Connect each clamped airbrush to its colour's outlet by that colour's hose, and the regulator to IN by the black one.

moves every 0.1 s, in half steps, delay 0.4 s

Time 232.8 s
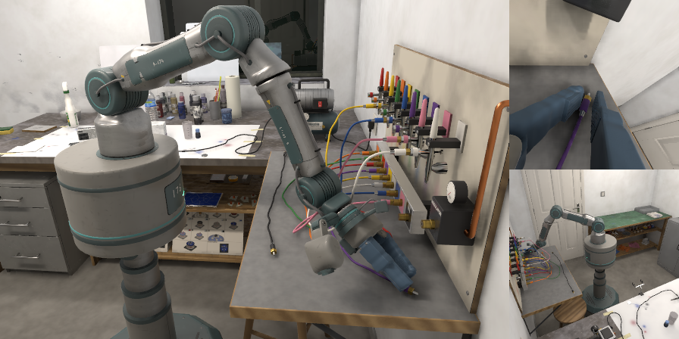C523 R570623390558552437434485427019e487508455

R497508502498500504500
R496508501499500503496
hold
hold
R488480503
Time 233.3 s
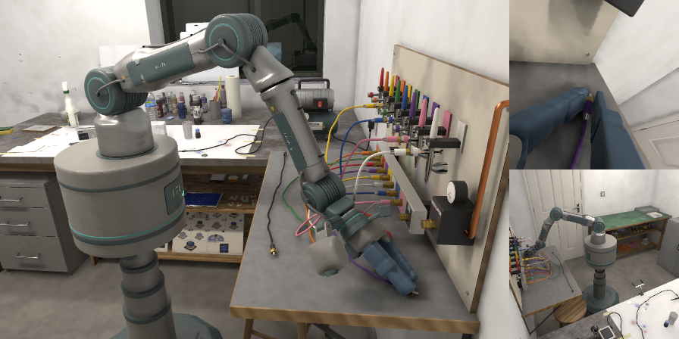C523 R571625390556551435434480428013e489511456

R477450505499498503500
R449418510498494501500
R420406517498490501500
R406406521498488501500
R406408521498486501500
R406408521497486502500
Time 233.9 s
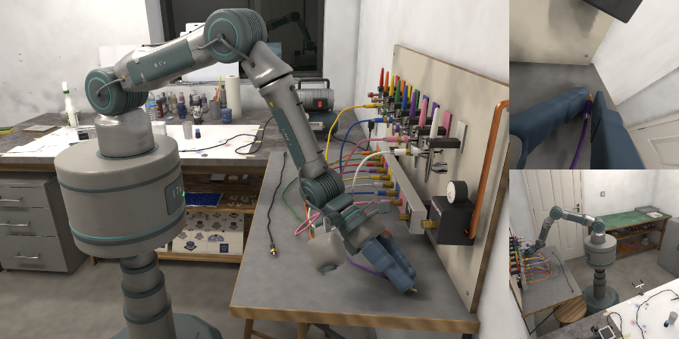C523 R569621390556551435435479427013e487507456

R404408522497486502500
R407406526498486501500
R410408535498486501500
R420414557497484502500
R434424582497482502500
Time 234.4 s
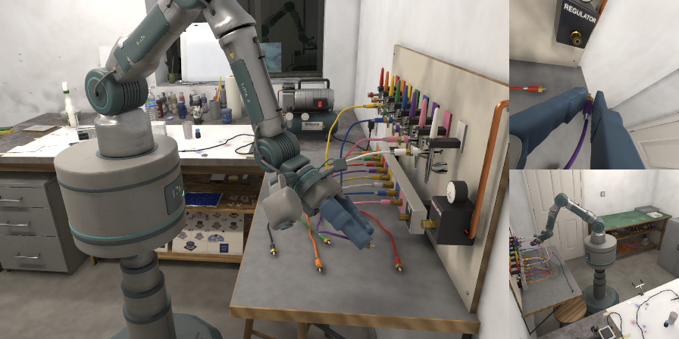C523 R547598395562551441443477421013e470480457

R457440605497480502500
R478454622496478501500
R495466630496478501500
R506470633498480501500
R524474631498480501500
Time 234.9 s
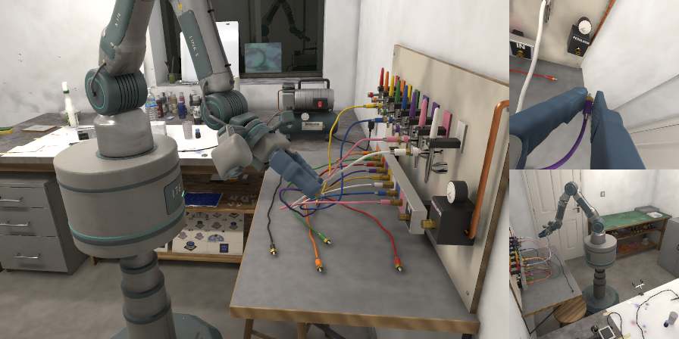C523 R527578404568550447454474415013e448458466

R541474624497482499500
R570478607497484499500
R593482590500486500500
R613486569500490500500
R619488553500492500500
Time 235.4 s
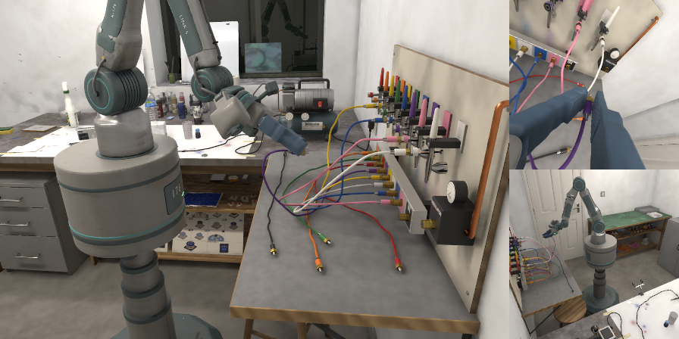C523 R525567439576550459470471409013e439449484

R617492533500494500500
R609496517499494498500
R589498504
R567500497
R547498495
